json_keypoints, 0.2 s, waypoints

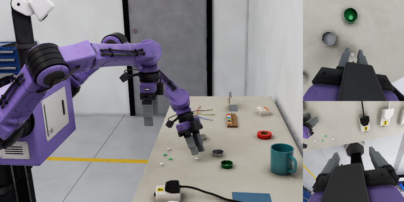R 487 -48 251, 0 0 -100, 0 -100 0, 94. L 627 153 41, 34 -25 -91, -60 -80 0, 28. Camera 699 -1172 651, -17 94 -29, 98 17 -5
{"right": {"points": [487.0, -47.9, 371.4, 487.2, 9.2, 251.5, 487.1, -104.8, 251.3]}, "left": {"points": [586.0, 183.6, 150.0, 612.1, 133.9, 41.3, 641.1, 172.4, 41.3]}}

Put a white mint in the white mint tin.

{"right": {"points": [486.8, -48.0, 371.5, 487.0, 9.1, 251.6, 486.9, -104.9, 251.5]}, "left": {"points": [586.2, 183.4, 128.6, 612.3, 133.7, 19.8, 641.3, 172.2, 19.9]}}
